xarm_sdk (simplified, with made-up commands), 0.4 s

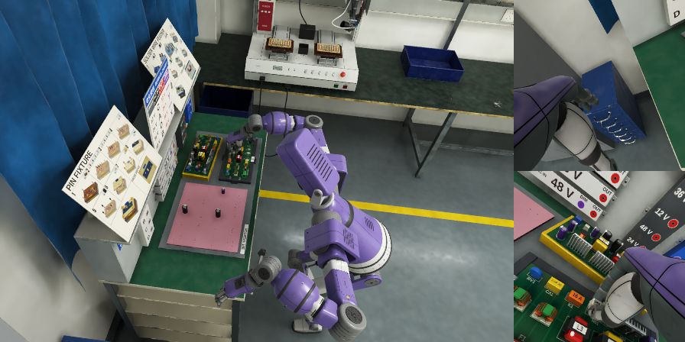R 517 -455 98, 0 0 -100, 100 -4 0, 0, tips 15 35 124, 16 55 126, 6 45 64, -10 42 56. L 420 380 197, 0 0 -100, -97 -26 0, 96, tips 15 12 123, 21 -106 124, 4 -106 125, -13 -107 122. Base. Camera 373 950 1480, 1 -68 -73, -100 -7 6
right.set_servo_cartesian([517.3, -455.4, 97.7, 179.8, -0.1, 88.0])
right.set_gripper_position(3)
right.move_thumb(15.0, 34.8, 124.0)
right.move_index(16.1, 55.2, 125.5)
right.move_middle(6.3, 45.1, 63.6)
right.move_ring(-9.9, 42.1, 56.2)
left.set_servo_cartesian([419.9, 380.1, 196.9, -179.9, -0.3, -75.0])
left.set_gripper_position(850)
left.move_thumb(15.0, 12.0, 123.1)
left.move_index(21.1, -105.7, 124.2)
left.move_middle(4.0, -106.2, 125.3)
left.move_ring(-12.6, -106.9, 121.5)
base.move(0.0, 0.0, 0.0)

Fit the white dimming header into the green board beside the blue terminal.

right.set_servo_cartesian([459.8, -542.9, 95.2, 180.0, -0.1, 87.9])
right.set_gripper_position(0)
right.move_thumb(17.1, 50.6, 118.2)
right.move_index(19.0, 37.8, 118.5)
right.move_middle(6.3, 45.0, 63.3)
right.move_ring(-9.9, 42.1, 56.1)
left.set_servo_cartesian([420.0, 380.1, 196.8, -179.9, -0.2, -75.0])
base.move(0.0, -0.2, 0.0)
